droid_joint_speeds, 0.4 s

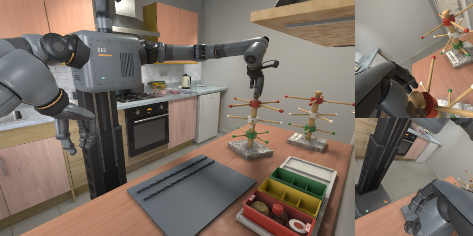R joints 11 83 -22 101 -62 86 79, 387 -299 258, 0 0 -100, -40 91 0, 22, tips 17 28 123, 25 67 125, 6 66 125, -13 40 66. L joints 62 73 -54 71 -130 106 -76, 587 493 320, 0 5 -100, 18 -98 -5, 43, tips 17 -17 124, 26 -76 125, 6 -76 125, -13 -40 67. Torso joints 833. Base. Camera 873 -457 474, -62 72 -30, 76 65 0

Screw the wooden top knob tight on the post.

[0.00, 0.00, 0.00, 0.00, 0.00, 0.00, 0.00, 0.77, 0.000, 0.000, 0.000, 0.000, 0.000, 0.000, 0.000, 0.000, 0.000, 0.000, 0.000, 0.000, 0.00, 0.01, 0.00, 0.02, 0.01, 0.00, 0.00, 0.71, 0.000, -0.020, 0.000, -0.004, 0.023, 0.000, 0.000, 0.019, -0.001, 0.000, 0.000, 0.000, 0.000, 0.000, 0.000, 0.000]
